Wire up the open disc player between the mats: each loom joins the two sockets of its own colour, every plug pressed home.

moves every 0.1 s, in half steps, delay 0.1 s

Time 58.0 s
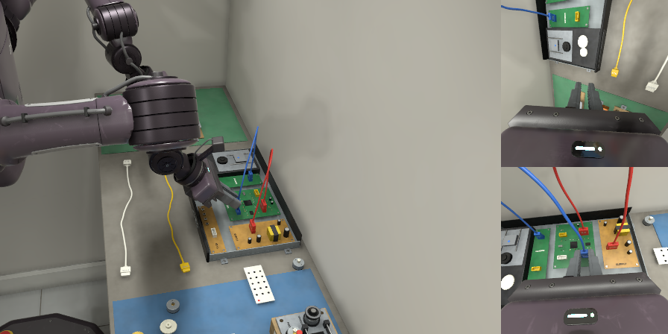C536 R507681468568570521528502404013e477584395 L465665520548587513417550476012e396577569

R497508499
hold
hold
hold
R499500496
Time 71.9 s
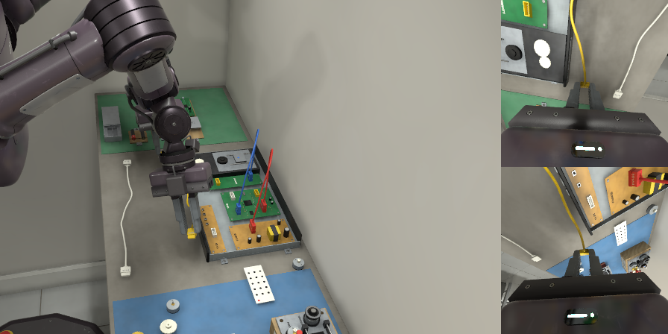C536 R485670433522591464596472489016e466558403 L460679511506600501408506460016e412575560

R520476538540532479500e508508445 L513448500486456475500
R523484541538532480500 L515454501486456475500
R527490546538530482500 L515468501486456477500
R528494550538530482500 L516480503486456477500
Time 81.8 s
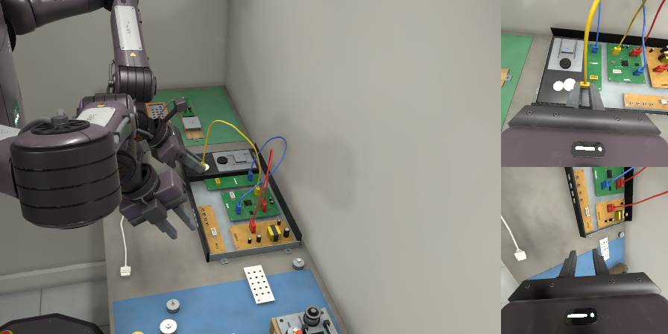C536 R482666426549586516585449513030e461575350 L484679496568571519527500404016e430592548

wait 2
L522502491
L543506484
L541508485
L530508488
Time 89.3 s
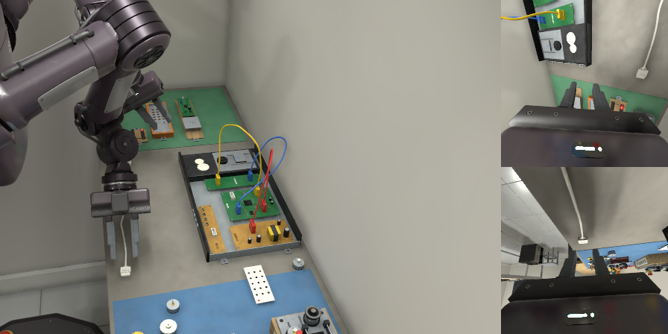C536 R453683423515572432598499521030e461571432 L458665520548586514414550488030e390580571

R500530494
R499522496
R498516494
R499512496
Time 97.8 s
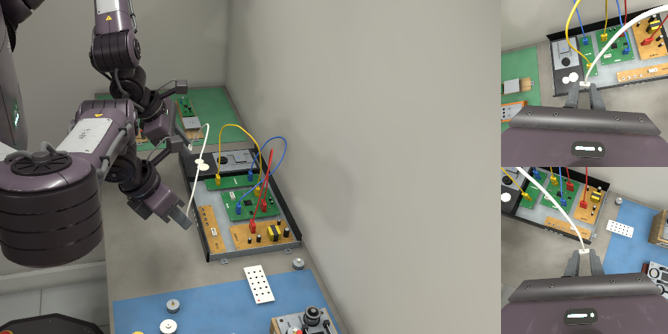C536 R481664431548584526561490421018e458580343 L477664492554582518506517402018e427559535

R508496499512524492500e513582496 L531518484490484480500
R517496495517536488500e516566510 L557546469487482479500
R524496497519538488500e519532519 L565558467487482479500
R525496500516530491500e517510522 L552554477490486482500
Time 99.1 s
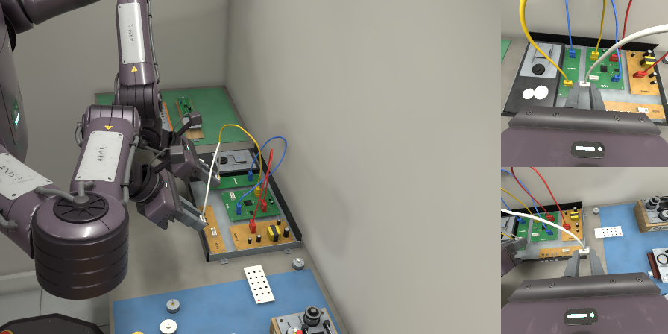C536 R489663430565573521528502404018e463595347 L494679484568571519527500404018e441575522

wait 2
L523502493
L544506486
L541508485
L528508489
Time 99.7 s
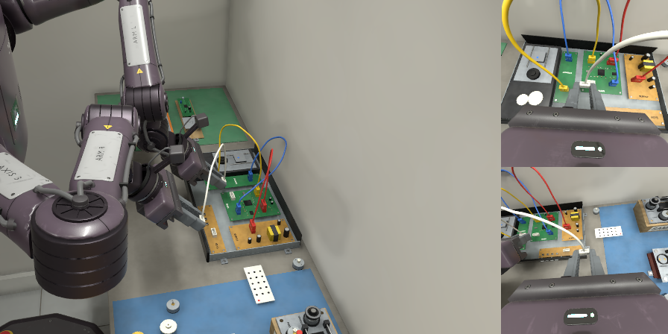C536 R489663430565573521528502404018e463595347 L499680482568571520527500404018e442577521

L513510496
L502512499
L496508501
hold
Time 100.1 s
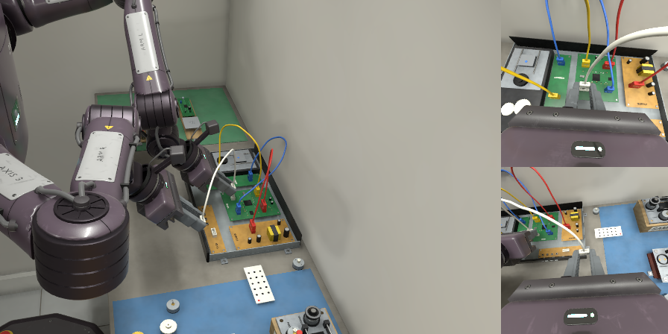C536 R489663430565573521528502404018e463595347 L503682480568571519527500404018e443579519

hold
L498500501
L498502501e501510504
L498506501e501518510
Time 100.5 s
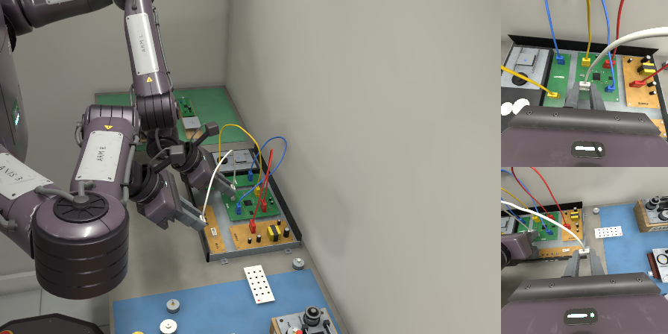C536 R489663430565573521528502404018e463595347 L503683480568571519527500404018e443580519

L499508503e502522512
L497510503
L497512503
L499518503
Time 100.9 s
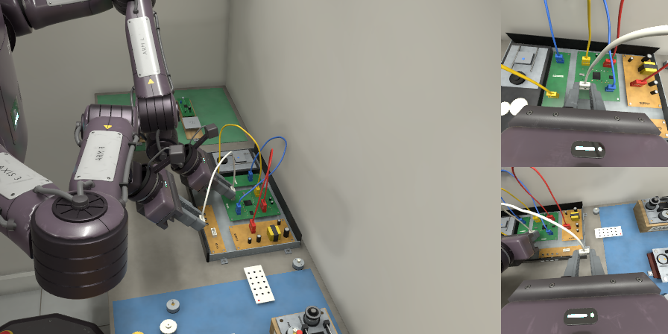C536 R489662430565573521528502404018e463595347 L503684480569570519527500404018e443583521

L499520503
L497518503
hold
hold
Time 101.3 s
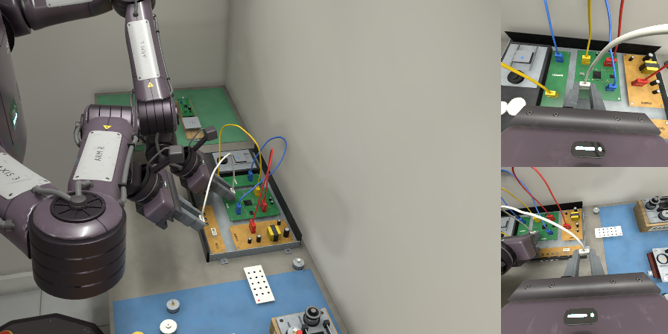C536 R489663430565573521528502404018e463595347 L503685480569569520527500404018e444584520

hold
L497504503
L496496501
L496494501
hold
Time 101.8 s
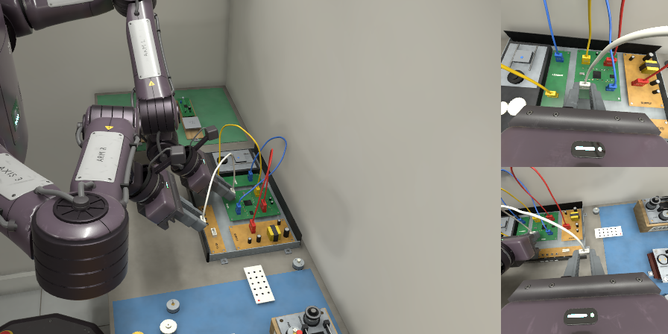C536 R489663430565573521528502404018e463595347 L503685480568571519527500404018e443584521

hold
hold
L496498501500500500500
hold
hold
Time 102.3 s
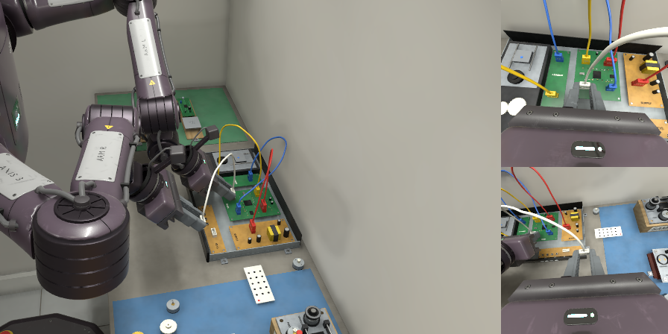C536 R489663430565573521528502404018e463595347 L503685480568571519527500404018e443584521

hold
L498498501
hold
hold
hold
L496498501500500500510
L496498501500500500508
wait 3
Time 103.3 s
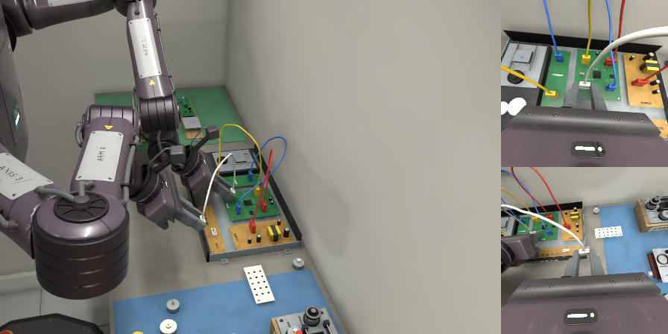C536 R489663430565573521528502404018e463595347 L503685480568571519527500404028e443584521

hold
L496494499
L482478497499500498500
L466458498499500498508
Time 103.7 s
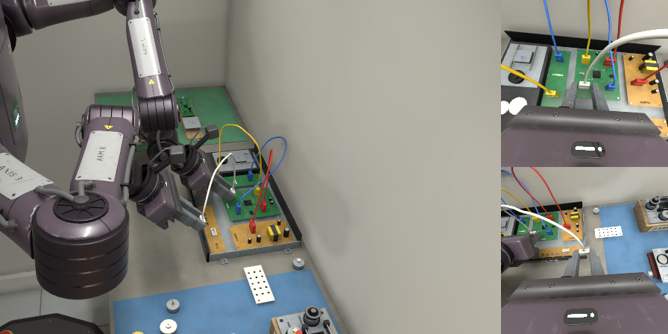C536 R489663430565573521528502404018e463595347 L503684480568571519527500404026e443583521

L451440509501502502500
L442430529499504504524
L442430554500508506500
R496500508 L444436574499510511533e422442598
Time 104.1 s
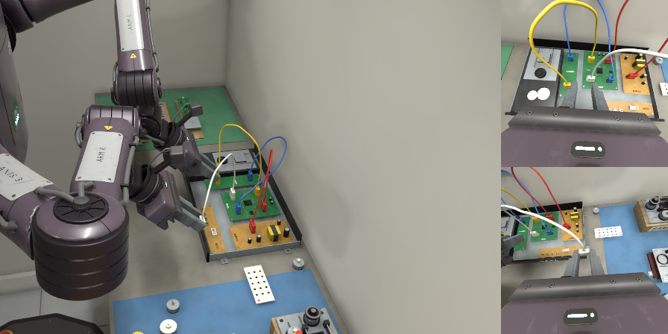C536 R489663430565573521528502404018e463595347 L492671484567572517525500403026e439575528

R495510523e522492531 L443452585498512513500e401456611
R494522535e536488554 L440470590498516513500e384480617
R494538542e539502563 L437490593497518516500
R492552542 L439502586497518518500
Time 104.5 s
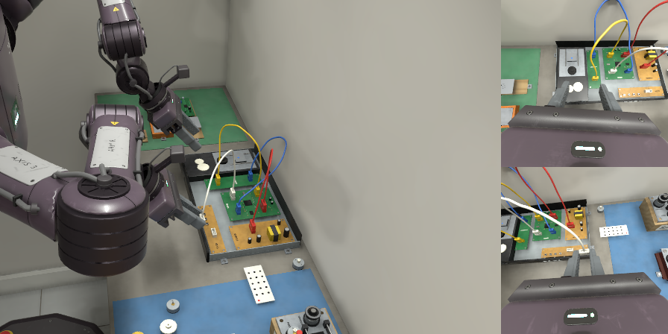C536 R489666435565573521528502404018e467593353 L480662502561578509514501401059e418566551

R493552530 L450508566499516515500e388548577
R496542514 L462506546499512511500e418550551
R497528505 L476504529500506506500e446538530
R498516501 L488502514e473522515
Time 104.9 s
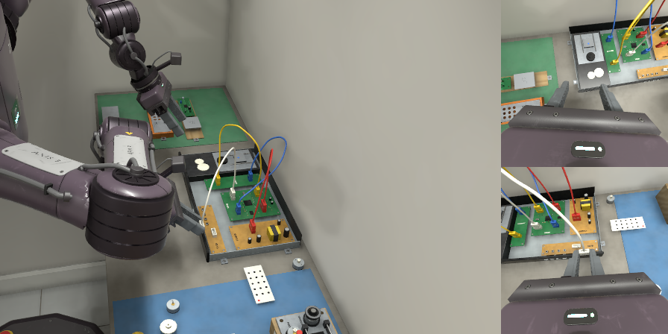C536 R488677441565573520528502404018e472598362 L470664516554584502503500400059e393574569

L495500506501502502500e490514507
R497500499 Le501504502
hold
hold
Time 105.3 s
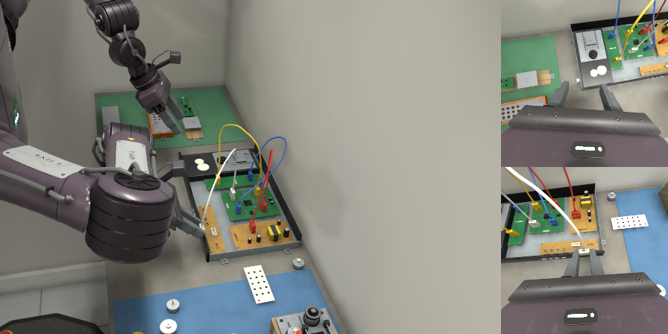C536 R488678441565573520528502404018e472599363 L469664518553585501502500400059e388578571

hold
L497498499
R497498499 L497498497
L499498496
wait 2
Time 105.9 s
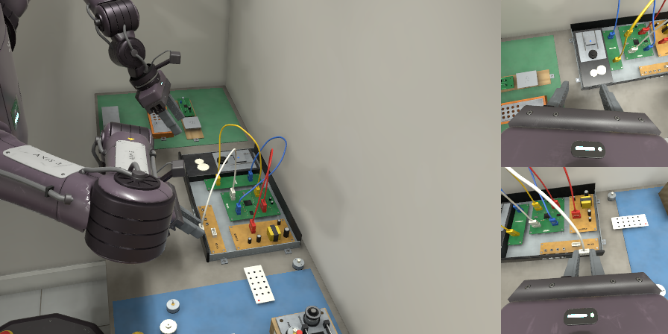C536 R488678441565573521528502404018e472599362 L469664517553585501502500400059e389578571

R497498499
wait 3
R514504519
R529508537
R529508537
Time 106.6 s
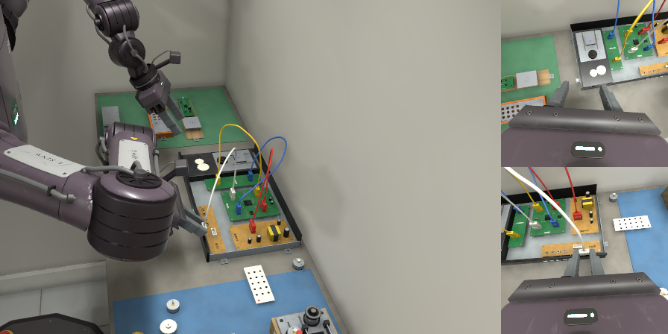C536 R490679444565573520528502404018e473600364 L469664517553585501502500400059e389577571

R519508527
R508510512
R501512502
R497508499500500500500
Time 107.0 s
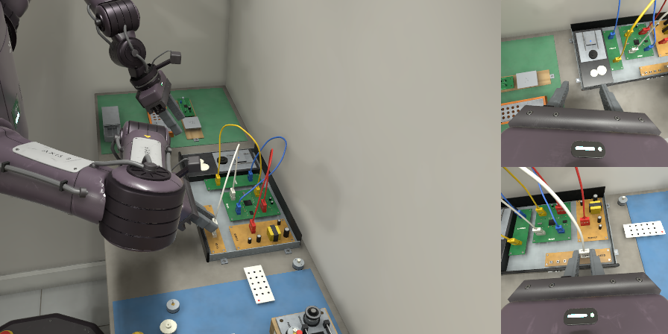C536 R494682449565573520528502404018e474601368 L469664517553585501502500400059e389577571

hold
R497498499
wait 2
R499500498
R499504498
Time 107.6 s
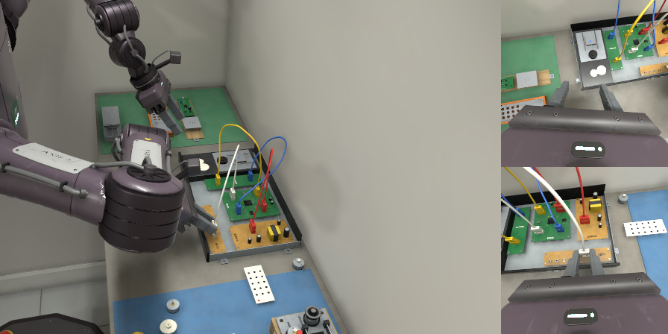C536 R494682449565573520528502404018e474601368 L469664517553585501502500400059e389577571

R497506499
R497506499
R497510499
R497514499
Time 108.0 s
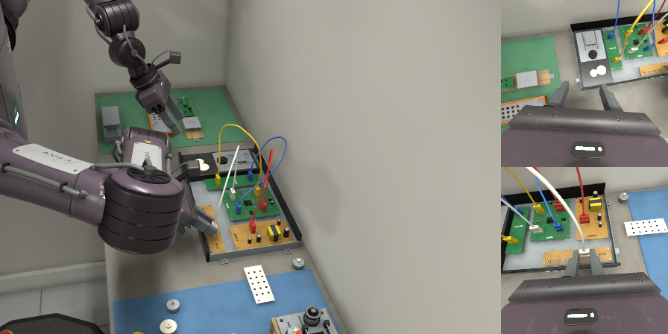C536 R494684449566573520528502404018e474602368 L469664517553585501502500400059e389577571

R497520499
R497524499
hold
hold
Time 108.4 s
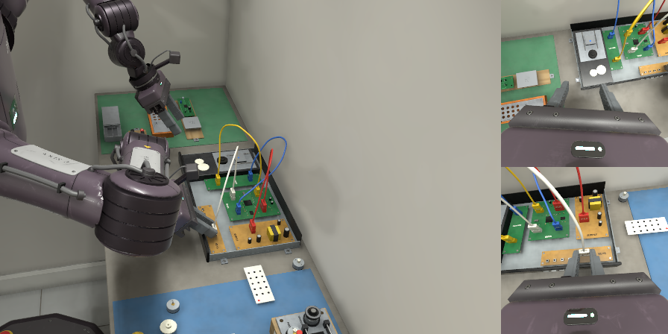C536 R494685449567572521528502404018e474603368 L469664517553585501502500400059e389577571

hold
hold
R497504499
R497496499
R497494499
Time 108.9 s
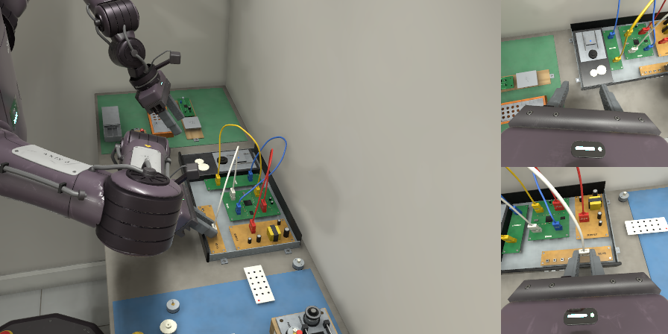C536 R494685449566572520528501404018e474603368 L469664517553585501502500400059e389578571

hold
hold
hold
R497498499500500500500
hold
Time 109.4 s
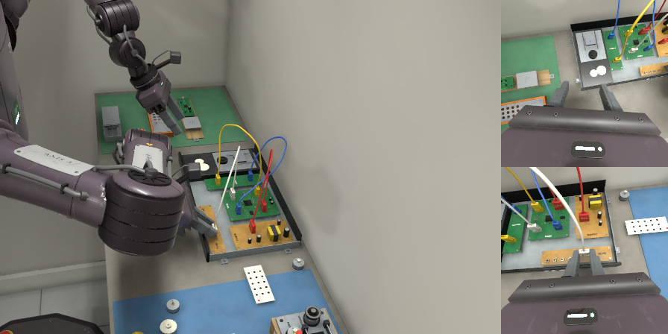C536 R494685449565573520528502404018e474602368 L469664517553585501502500400059e389578571

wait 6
R497498499500500500510
R497498499500500500508
hold
hold
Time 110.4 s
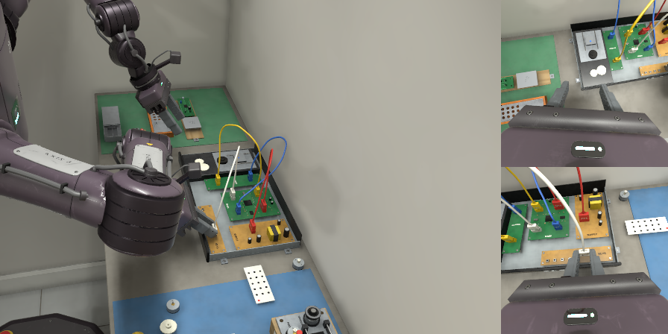C536 R494685449565573520528502404025e474602368 L469664517553585501502500400059e389577571

R495494497
R481476493
R469454487500500500514
R471428474501496502500
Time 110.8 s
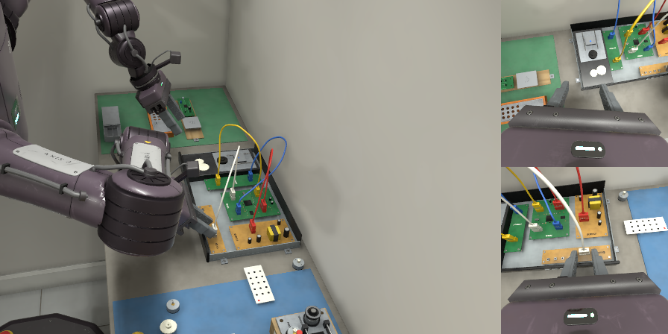C536 R493683448565574520528502404026e474602368 L469664517553585501502500400059e389577571

R485414459497492505533e476436445
R504418440495484510500e448430395
R518436431492478515500e418458369
R522470436495474516500
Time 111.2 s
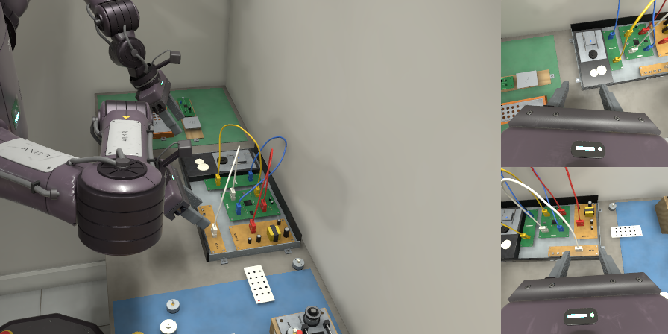C536 R490666440560576523534501406060e468591355 L469664518553585501502500400059e389577571

R518498450496476514500
R513508467497484509500
R507506483495490506500
R502502493
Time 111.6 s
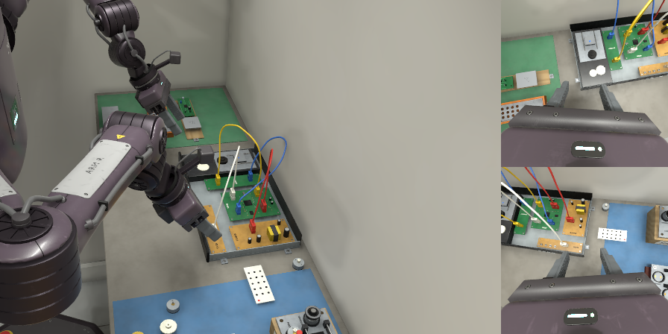C536 R494663428548583529549502413059e453592336 L469664517553585501502500400059e389578571

hold
hold
hold
hold
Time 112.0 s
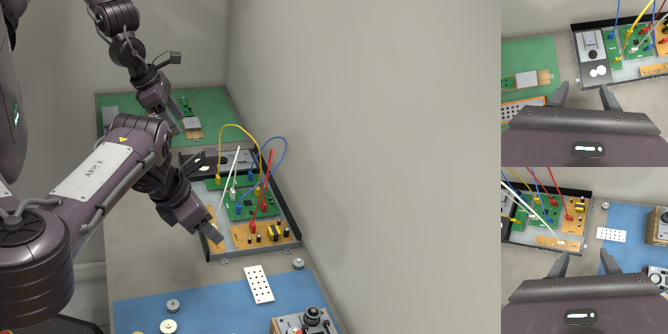C536 R494664428546584529551501414059e452592335 L469664517553585501502500400059e389578571

hold
hold
hold
hold
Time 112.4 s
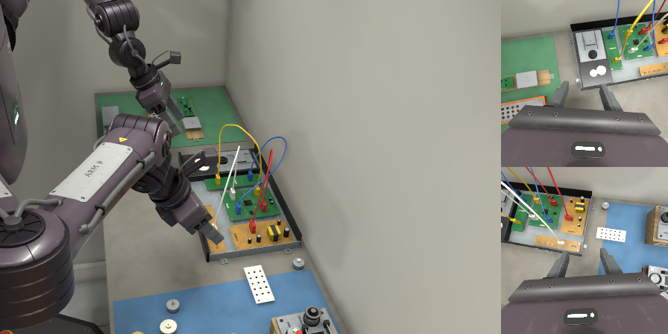C536 R494664428546584529551501414059e452592335 L469664517553585501502500400059e389578571

hold
hold
hold
hold
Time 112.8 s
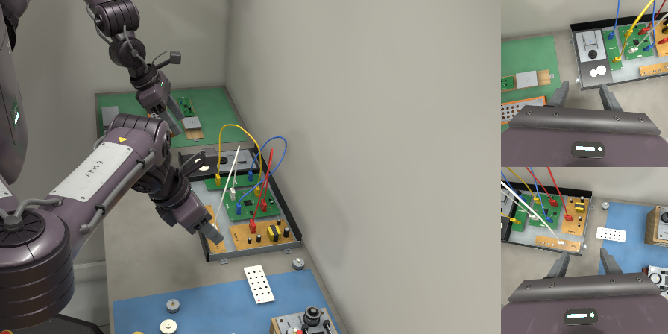C536 R494664428546584529551501414059e452592335 L469664517553585501502500400059e389578571

done
